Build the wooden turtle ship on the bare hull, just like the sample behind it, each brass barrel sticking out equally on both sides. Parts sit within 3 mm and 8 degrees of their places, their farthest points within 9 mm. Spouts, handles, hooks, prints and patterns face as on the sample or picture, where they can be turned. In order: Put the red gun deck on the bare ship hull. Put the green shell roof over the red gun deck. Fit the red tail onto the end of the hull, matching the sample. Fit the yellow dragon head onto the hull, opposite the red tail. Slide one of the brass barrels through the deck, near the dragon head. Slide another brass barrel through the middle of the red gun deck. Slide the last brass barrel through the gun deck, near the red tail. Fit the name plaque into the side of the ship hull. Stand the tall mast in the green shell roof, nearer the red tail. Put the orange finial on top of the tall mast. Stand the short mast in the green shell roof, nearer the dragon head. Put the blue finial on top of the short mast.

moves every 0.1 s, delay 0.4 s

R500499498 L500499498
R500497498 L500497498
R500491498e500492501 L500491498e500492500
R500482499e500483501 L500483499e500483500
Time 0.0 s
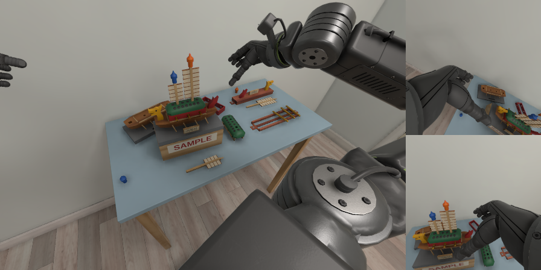C547 R518552355436575516511488599080t513490603i518589604m503590605r489590602l476588586e608549293 L420532317553558561584467458081t513510603i518411604m503410605r489410602l476412586e387525215 E458547

R500473499e500475501 L500474499e500475501
R500467498e499471503 L500467498e501471501
R500467498e499472502 L500467498e501471501
R500470498e499473502 L500470498e500473501
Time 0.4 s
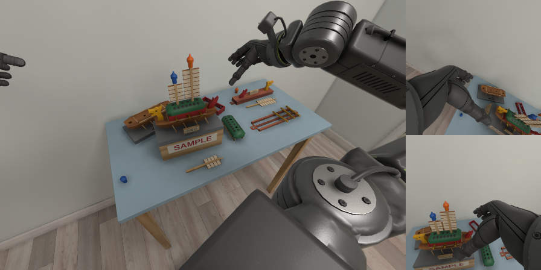C547 R518551355436575516511488599080t513490603i518589604m503590605r489590602l476588586e608549294 L420532317553558561584467458081t513510603i518411604m503410605r489410602l476412586e387525215 E458547

R500470499e500473501 L500471498e500472500
R500471499e500472501 L500471498e500472500
R500472498e500472500 L500472498e500472500
R500473498e500472500 L500472498e500473500
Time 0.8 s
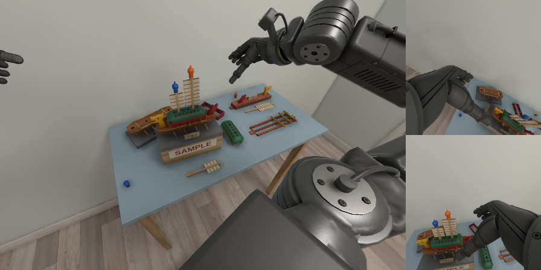C547 R518550355436575516511488599080t513490603i518589604m503590605r489590602l476588586e608550294 L420531317553558561584467458081t513510603i518411604m503410605r489410602l476412586e387525215 E458547

R500476498e500473499 L500476498e499475500
R500483498e501477498 L500483498e498480499
hold
hold
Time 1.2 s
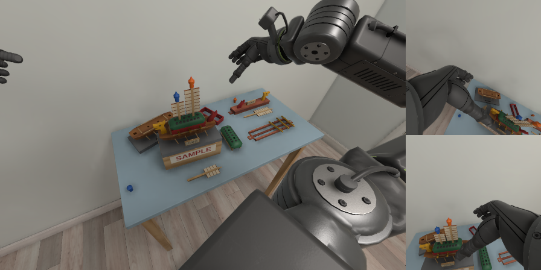C547 R518550355436575516511488599080t513490603i518589604m503590605r489590602l476588586e607550294 L420531317553558561584467458081t513510603i518411604m503410605r489410602l476412586e387525215 E458547

hold
R500498499
hold
hold
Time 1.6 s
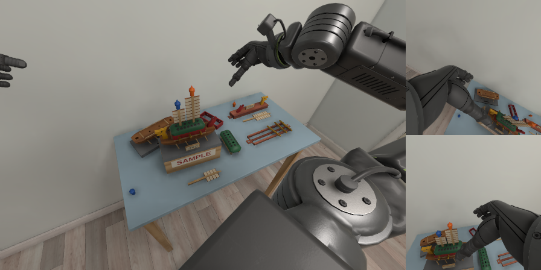C547 R518552355436575516511488599080t513490603i518589604m503590605r489590602l476588586e608549294 L420533317553558561584467458081t513510603i518411604m503410605r489410602l476412586e387525215 E458547

hold
R500499498 B499496504
B497490511
B494482519
B492474526
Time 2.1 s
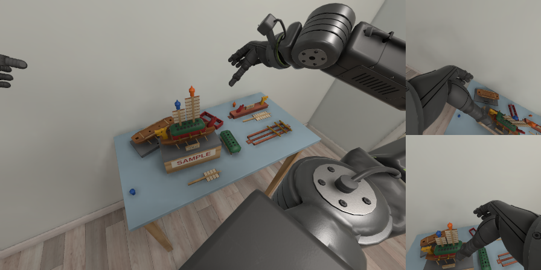C547 R518552355436575516511488599080t513490603i518589604m503590605r489590602l476588586e608549293 L420533317553558561584467458081t513510603i518411604m503410605r489410602l476412586e387525215 E458547

B490466533
L504499501 B488460539
B487454545
B486449551
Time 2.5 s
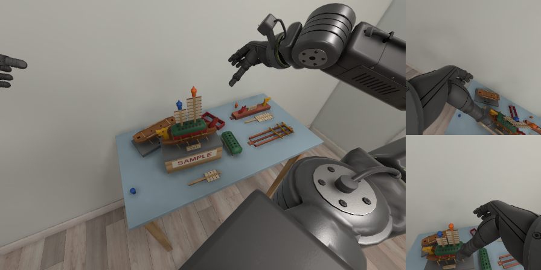C547 R518552355437576516511488599080t513490603i518589604m503590605r489590602l476588586e609549294 L420533317554558561584467458081t513510603i518411604m503410605r489410602l476412586e388525215 E458547

B485444556
B484440560
B484437562
B483436564
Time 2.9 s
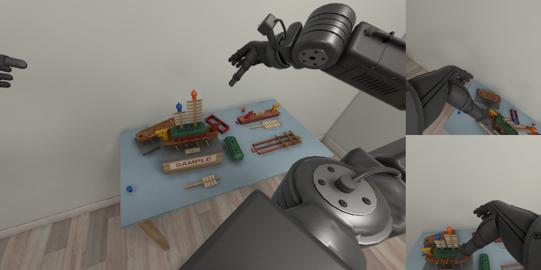C547 R518552355436575516511488599080t513490603i518589604m503590605r489590602l476588586e608549294 L420533317554558561584467458081t513510603i518411604m503410605r489410602l476412586e387525215 E458547

B483435565
B483435565
B483435564
B484437563
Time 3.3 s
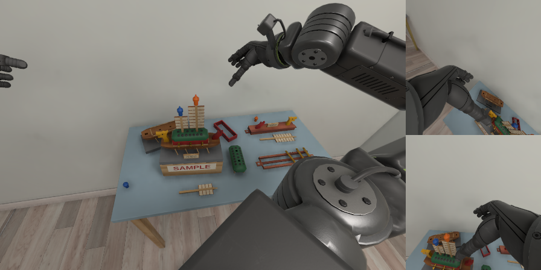C547 R518552355436575516511488599080t513490603i518589604m503590605r489590602l476588586e608549294 L420533317554558561584467458081t513510603i518411604m503410605r489410602l476412586e387525215 E458547

B484440560
B485444556
B486448552
B487453547
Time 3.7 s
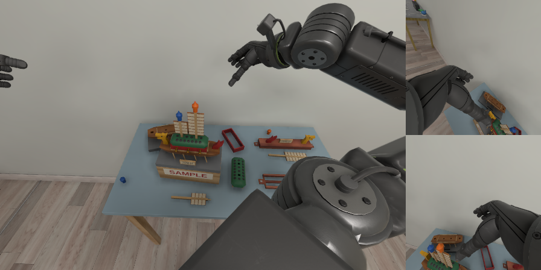C547 R518552355436575516511488599080t513490603i518589604m503590605r489590602l476588586e608549294 L420533317553558561584467458081t513510603i518411604m503410605r489410602l476412586e387525215 E458547

B488460541
B490466534
B492473527
B494480519
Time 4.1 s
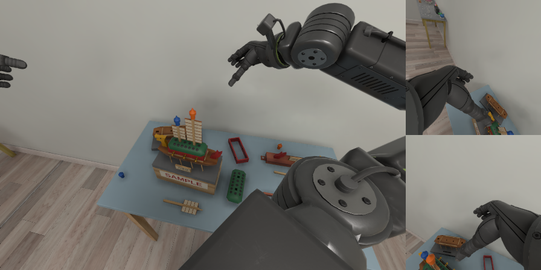C547 R518552355436575516511488599080t513490603i518589604m503590605r489590602l476588586e607549294 L420533317553558561584467458081t513510603i518411604m503410605r489410602l476412586e386525215 E458547

B496488512
hold
hold
hold
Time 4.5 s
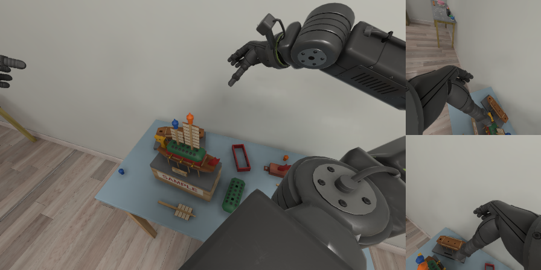C547 R518552355436575516511488599080t513490603i518589604m503590605r489590602l476588586e607549294 L419533317553558561584467458081t513510603i518411604m503410605r489410602l476412586e386525214 E458547

hold
Ri501500500r500491501l500498501
Rm501500500r500464495l502480506
Ri502500500m502500500r502447473l505455497
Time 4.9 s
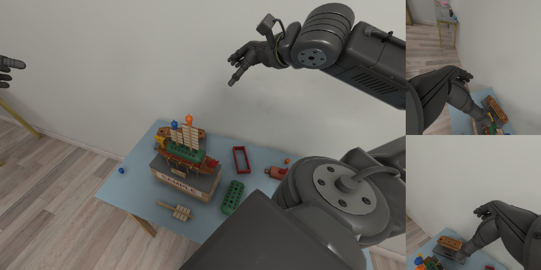C547 R517552355436575516511488599080t513490603i518589604m503590605r489590602l476588586e607549294 L419533317553558561584467458081t513510603i518411604m503410605r489410602l476412586e386525214 E458547

Rr502457456l506449473
Rr502481463l503469461
Rl502490471
hold
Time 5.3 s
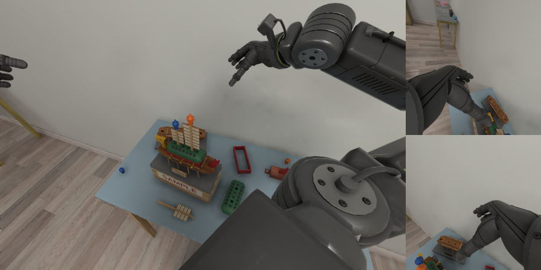C547 R518552355436575516511488599080t513490603i518589604m504590605r489576603l477582589e608549293 L420533317553558561584467458081t513510603i518411604m503410605r489410602l476412586e387525215 E458547

Ri500499500r500500496l501500495
R501502499500499500500t500505501i500494501m500495500
R502506499501496499500
R504514500501492498500t500505501m500495500l500500499
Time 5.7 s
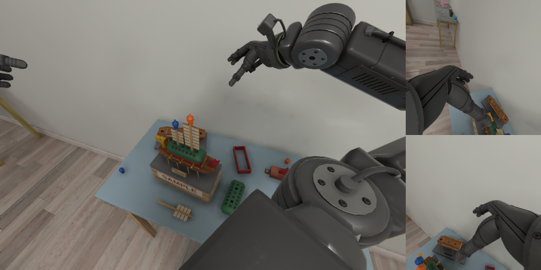C547 R518552355436575516511488599080t513490603i520589604m505590605r491533561l482532558e608549294 L420533317553558561584467458081t513510603i518411604m503410605r489410602l476412586e387525215 E458547

R506522500502488496500t500506501i500497500m500499500
R509530501503484495500t500514502i500493501m500495500r500501498l500500498
R511536502504481494500t500501500i500501500m500498500r500501500l500501500
R512540503504479494500t500496499i500502500m500499500l500500501
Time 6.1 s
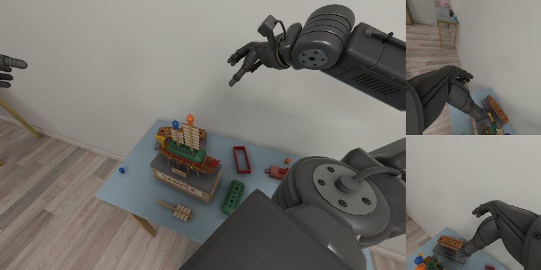C547 R518553355436575515510488599079t513493604i520584605m505586605r491533556l482533551e608549293 L420533317553558561584467458081t513510603i518411604m503410605r489410602l476412586e387525215 E458547

R512542503504478494500r500500501l500500501e502508491
R512543503505478493500
R512543503505477493500t500499500
R512543503505477493500
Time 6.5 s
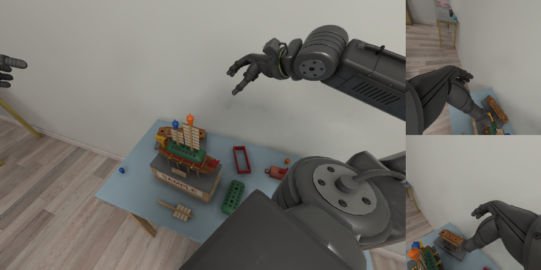C547 R521562355438578507492485599065t513503606i520579606m505582605r492534554l482533549e610550287 L420533317553558561584467458081t513510603i518411604m503410605r489410602l476412586e387525215 E458547

R512543502505477493500
R511543502505477492500
R511543502505477492500e496517514
R511543502504477492500e495518516
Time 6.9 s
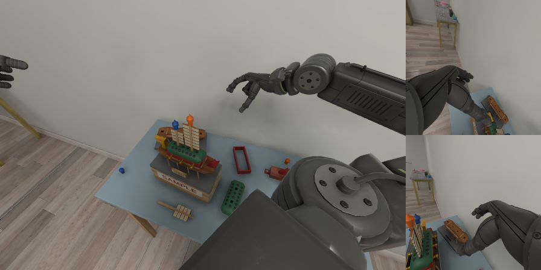C547 R525577357444583496467482593073t513496604i520582606m505582605r492534555l482533550e610553284 L420533317553558561584467458081t513510603i518411604m503410605r489410602l476412586e387525215 E458547

R511543502504477493500
R511543502504477493500
R511543502505477493500
R511543502505477493500
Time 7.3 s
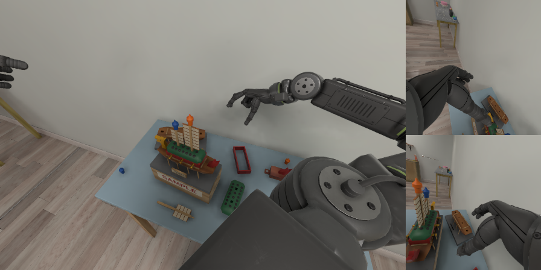C547 R529591358453587486443481580073t513496605i520582606m505582605r492534555l482533550e610558287 L420533317553558561584467458081t513510603i518411604m503410605r489410602l476412586e387525215 E458547

R511543502505477492500
R511543502505477492500
R511543502505477492500
R511543502505477493500
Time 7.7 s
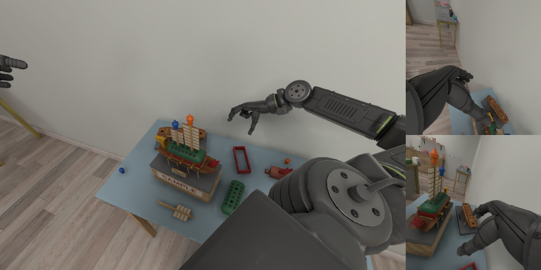C547 R533606358464591479423483561073t513496605i520582606m505582605r492534555l482533550e607563293 L420533317553558561584467458081t513510603i518411604m503410605r489410602l476412586e387525215 E458547

R511542502504477493500
R511542501504477493500
R511542501505477492500e478489537
R510542501505479493500e475486538
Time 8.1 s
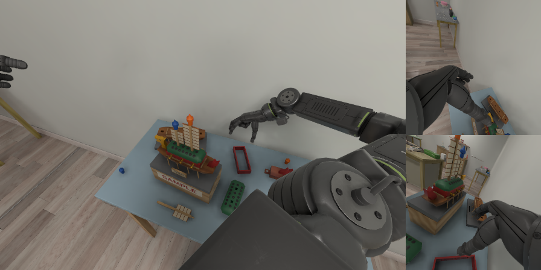C547 R537621359478594476408488538073t513496605i520582606m505582605r492534555l482533550e604564301 L420533317553558561584467458081t513510603i518411604m503410605r489410602l476412586e387525215 E458547

R509542500504482494500e472487538
R506538498503487496500
R504531497
R502520497
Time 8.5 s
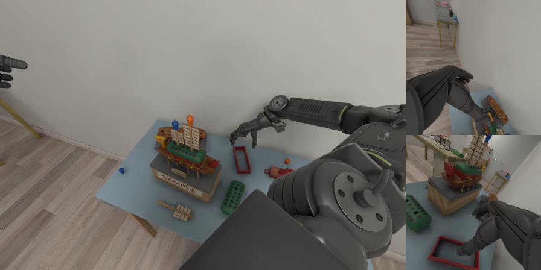C547 R541635360491597476401494512073t513496605i520582606m505582605r492534555l482533550e598562312 L420533317553558561584467458081t513510603i518411604m503410605r489410602l476412586e387525215 E458547

R501510497
hold
hold
hold
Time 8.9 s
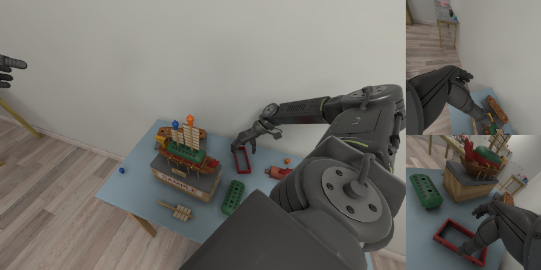C547 R543649360500598479400499495073t513496605i520582606m505582605r492534555l482533550e590559322 L420533317553558561584467458081t513510603i518411604m503410605r489410602l476412586e387525214 E458547

hold
hold
hold
R499498498
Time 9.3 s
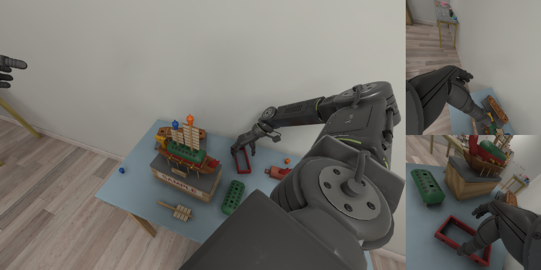C547 R544651360500598479400499495073t513496605i520582606m505582605r492534555l482533550e589559324 L420533317553558561584467458081t513510603i518411604m503410605r489410602l476412586e387525214 E458547

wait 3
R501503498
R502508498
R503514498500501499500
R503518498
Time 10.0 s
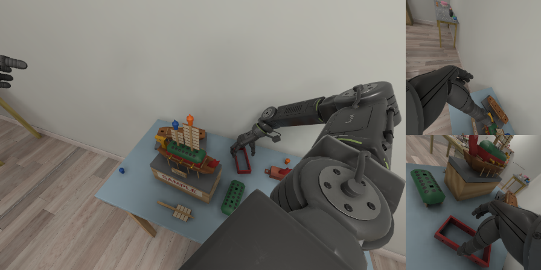C547 R543651360500598479400499495073t513496605i520582606m505582605r492534555l482533550e589559324 L420533317553558561584467458081t513510603i518411604m503410605r489410602l476412586e387525214 E458547

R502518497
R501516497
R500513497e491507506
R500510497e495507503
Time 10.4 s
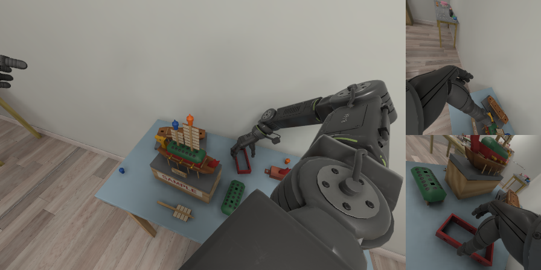C547 R544654360501598479400500495073t513496605i520582606m505582605r492534555l482533550e587559325 L420533317553558561584467458081t513510603i518411604m503410605r489410602l476412586e387525214 E458547

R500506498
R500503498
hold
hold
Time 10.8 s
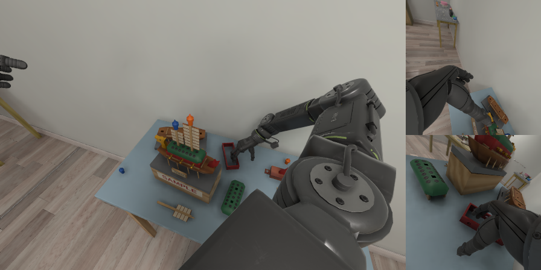C547 R544660359501598479400500496073t513496605i520582606m505582605r492534555l482533550e584560328 L420533317553558561584467458081t513510603i518411604m503410605r489410602l476412586e387525214 E458547

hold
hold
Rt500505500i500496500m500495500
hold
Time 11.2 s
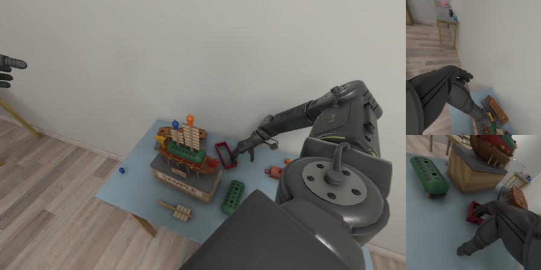C547 R544661359501598479400500496074t513496605i520582606m505583605r492534555l482533550e583561328 L420533317553558561584467458081t513510603i518411604m503410605r489410602l476412586e387525214 E458547

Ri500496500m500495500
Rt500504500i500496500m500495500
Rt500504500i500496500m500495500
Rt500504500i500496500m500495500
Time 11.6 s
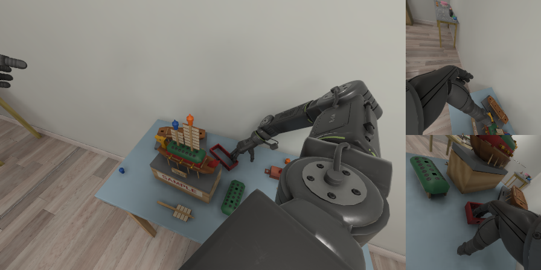C547 R544661359501598479400500496068t513499605i520580606m505580605r492534555l482533550e583561328 L420533317553558561584467458081t513510603i518411604m503410605r489410602l476412586e387525214 E458547

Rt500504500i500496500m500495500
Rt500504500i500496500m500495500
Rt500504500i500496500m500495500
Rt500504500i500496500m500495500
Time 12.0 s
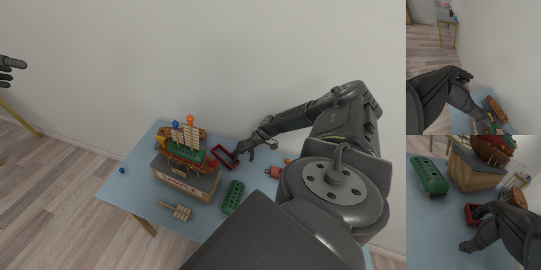C547 R544661359501598479400500496058t513504605i520575606m505574605r492534555l482533550e583561328 L420533317553558561584467458081t513510603i518411604m503410605r489410602l476412586e387525214 E458547

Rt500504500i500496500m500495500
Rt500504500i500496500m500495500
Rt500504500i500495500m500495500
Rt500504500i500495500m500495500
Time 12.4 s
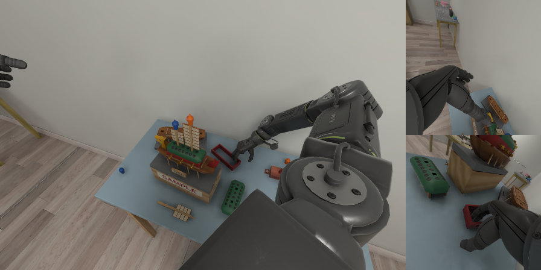C547 R544661359501598479400500496049t513508605i520570606m505569605r492534555l482533550e583561328 L420533317553558561584467458081t513510603i518411604m503410605r489410602l476412586e387525214 E458547

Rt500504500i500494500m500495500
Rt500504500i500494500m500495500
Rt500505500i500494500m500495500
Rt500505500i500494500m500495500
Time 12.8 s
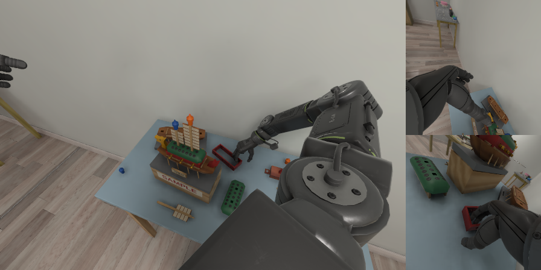C547 R544661359501598479400500496038t513513605i520564606m505562605r492534555l482533550e583561328 L420533317553558561584467458081t513510603i518411604m503410605r489410602l476412586e387525214 E458547

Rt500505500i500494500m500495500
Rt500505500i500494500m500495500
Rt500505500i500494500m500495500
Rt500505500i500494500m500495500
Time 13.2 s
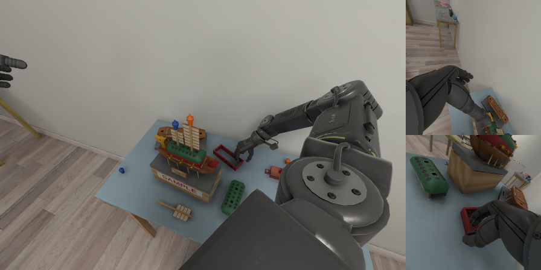C547 R544661359501598479400500496027t513517605i520558606m505556605r492534555l482533550e583561328 L420533317553558561584467458081t513510603i518411604m503410605r489410602l476412586e387525214 E458547

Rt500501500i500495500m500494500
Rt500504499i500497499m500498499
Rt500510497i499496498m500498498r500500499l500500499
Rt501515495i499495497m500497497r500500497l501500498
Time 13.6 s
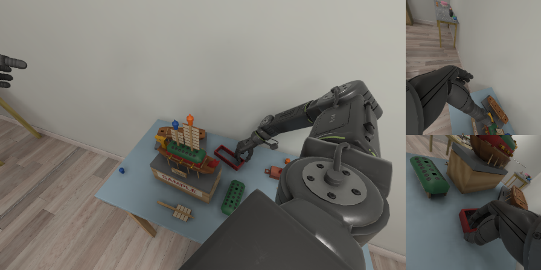C547 R544661359501598479400500496015t513523605i520551606m505550606r492534555l482533550e583561328 L420533317553558561584467458081t513510603i518411604m503410605r489410602l476412586e387525214 E458547

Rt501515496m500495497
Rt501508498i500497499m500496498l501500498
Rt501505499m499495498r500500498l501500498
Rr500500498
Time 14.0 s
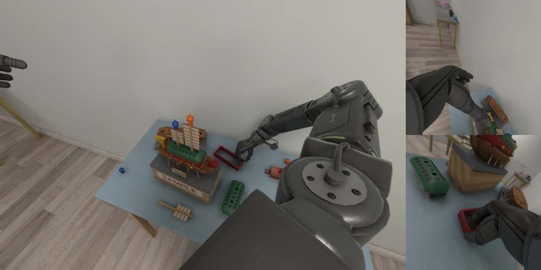C547 R544661359501598479400500496012t512524605i520548606m505549605r492534555l482533550e583561328 L420533317553558561584467458081t513510603i518411604m503410605r489410602l476412586e387525214 E458547

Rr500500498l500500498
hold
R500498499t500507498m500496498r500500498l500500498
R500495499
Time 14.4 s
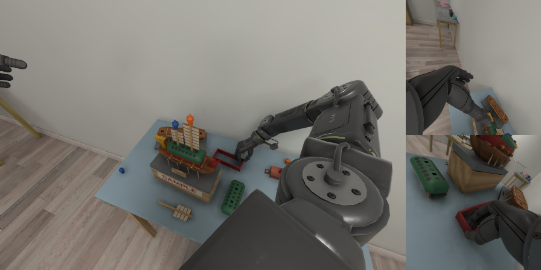C547 R544661359501598479400500496008t513526604i520547605m505548605r492534552l483533547e583561328 L420533317553558561584467458081t513510603i518411604m503410605r489410602l476412586e387525214 E458547

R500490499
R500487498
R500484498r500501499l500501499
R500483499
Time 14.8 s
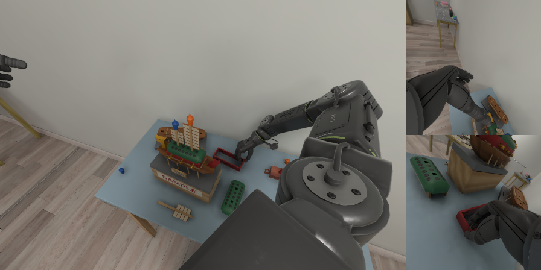C547 R544661359501598479400500496008t514526604i520547605m505548605r492534550l482533545e583561328 L420533317553558561584467458081t513510603i518411604m503410605r489410602l476412586e387525214 E458547

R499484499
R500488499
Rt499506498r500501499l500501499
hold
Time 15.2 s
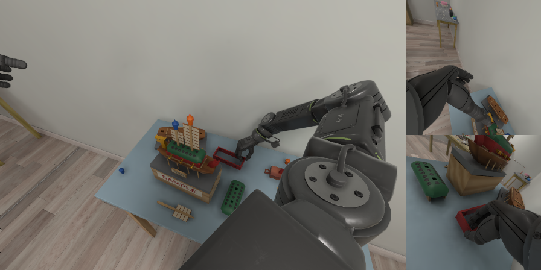C547 R545657359501598479400500496008t514526604i520547605m505548605r492534549l482533544e586560326 L420533317553558561584467458081t513510603i518411604m503410605r489410602l476412586e387525214 E458547

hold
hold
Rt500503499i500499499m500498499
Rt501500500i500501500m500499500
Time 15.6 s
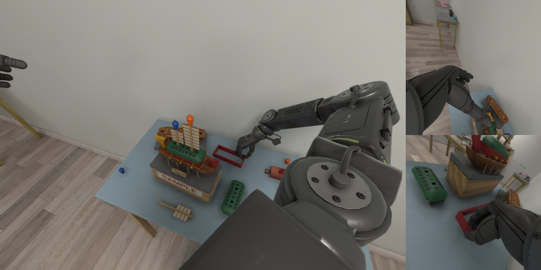C547 R545654359501598479400500496008t513526604i520547605m505548605r492535548l482534543e588559324 L420533317553558561584467458081t513510603i518411604m503410605r489410602l476412586e387525214 E458547

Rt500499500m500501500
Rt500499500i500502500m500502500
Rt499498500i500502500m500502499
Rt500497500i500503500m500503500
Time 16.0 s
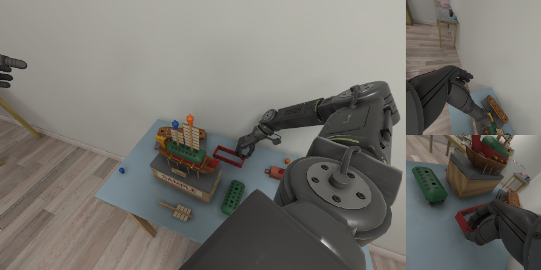C547 R545654359501598479400500496009t513526604i520547605m505548605r492535548l482535543e588559324 L420533317553558561584467458081t513510603i518411604m503410605r489410602l476412586e387525214 E458547

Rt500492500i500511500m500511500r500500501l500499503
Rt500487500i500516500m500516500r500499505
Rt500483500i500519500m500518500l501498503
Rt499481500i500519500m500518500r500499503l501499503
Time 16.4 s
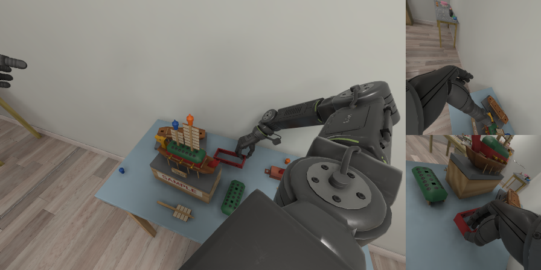C547 R545654359501598479400500496013t513524604i520549605m506550605r492535548l482535543e588559324 L420533317553558561584467458081t513510603i518411604m503410605r489410602l476412586e387525214 E458547

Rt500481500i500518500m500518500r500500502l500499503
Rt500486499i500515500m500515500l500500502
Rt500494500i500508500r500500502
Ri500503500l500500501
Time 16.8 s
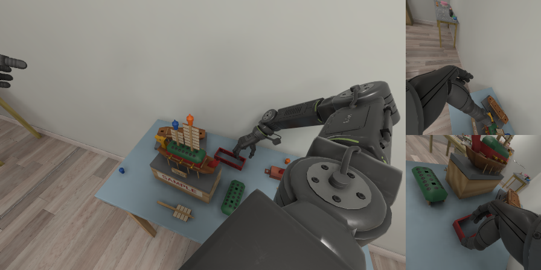C547 R545654359501598479400500496047t513509604i520568605m506568605r492534552l482533546e588559324 L420533317553558561584467458081t513510603i518411604m503410605r489410602l476412586e387525214 E458547

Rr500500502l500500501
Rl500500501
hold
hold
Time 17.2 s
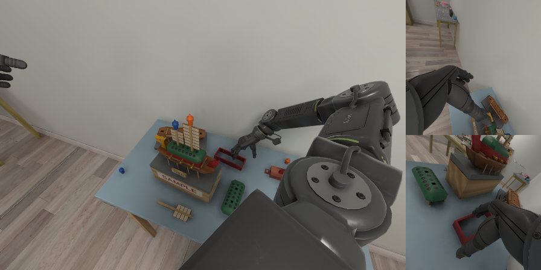C547 R545654359501598479400500496080t513492604i520585605m506585605r492534554l482533549e588559324 L420533317553558561584467458081t513510603i518411604m503410605r489410602l476412586e387525214 E458547

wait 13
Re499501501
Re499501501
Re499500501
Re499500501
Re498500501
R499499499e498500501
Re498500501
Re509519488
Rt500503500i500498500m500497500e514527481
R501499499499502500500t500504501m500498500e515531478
